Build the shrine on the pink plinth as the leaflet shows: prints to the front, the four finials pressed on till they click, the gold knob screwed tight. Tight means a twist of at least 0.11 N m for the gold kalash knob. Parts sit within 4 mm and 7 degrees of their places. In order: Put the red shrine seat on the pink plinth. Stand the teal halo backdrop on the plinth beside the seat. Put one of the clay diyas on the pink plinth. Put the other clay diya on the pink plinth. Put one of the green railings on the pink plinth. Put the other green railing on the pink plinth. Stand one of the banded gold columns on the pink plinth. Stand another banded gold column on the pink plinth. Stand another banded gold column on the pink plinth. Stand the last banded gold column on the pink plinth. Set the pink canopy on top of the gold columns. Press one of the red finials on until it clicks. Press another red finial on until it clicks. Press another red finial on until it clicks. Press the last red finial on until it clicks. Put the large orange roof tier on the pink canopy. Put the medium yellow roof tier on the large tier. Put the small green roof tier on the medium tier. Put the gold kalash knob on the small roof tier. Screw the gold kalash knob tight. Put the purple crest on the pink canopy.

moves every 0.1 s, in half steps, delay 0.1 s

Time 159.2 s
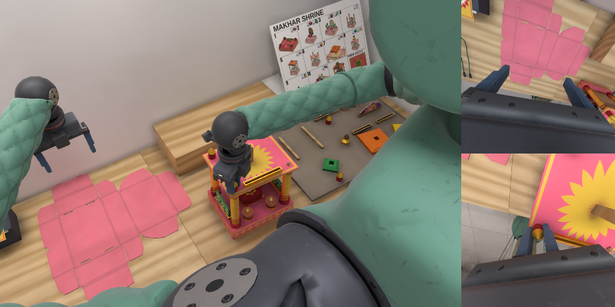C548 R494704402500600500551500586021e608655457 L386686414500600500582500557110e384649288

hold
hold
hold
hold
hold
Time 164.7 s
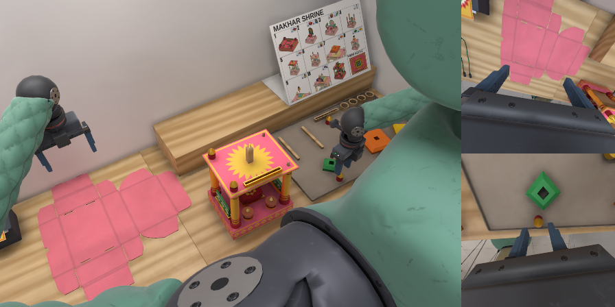C548 R584748452500600500577500564039e690626435 L387685414500600500582500557110e384649288

R500530497501502499500
R500538500
R499536499500500500500
R500530497
R501520496
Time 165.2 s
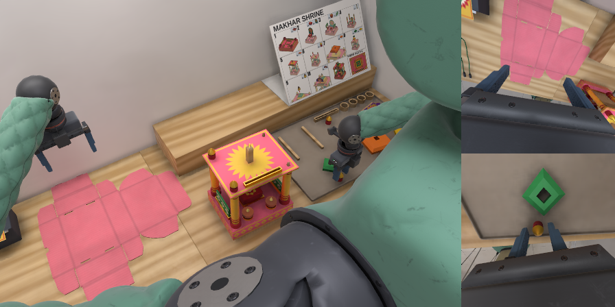C548 R584757452500600500577500564039e688630436 L387685414500600500582500557110e384649288

R500512497
hold
hold
R500496497500500500461
hold
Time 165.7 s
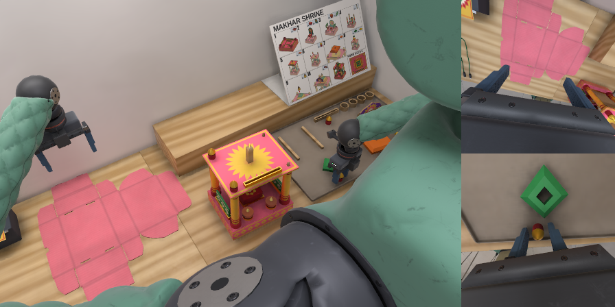C548 R584759452500600500577500564039e687632436 L387685414500600500582500557110e384649288

hold
hold
hold
R500490497
R499480499
R494458497
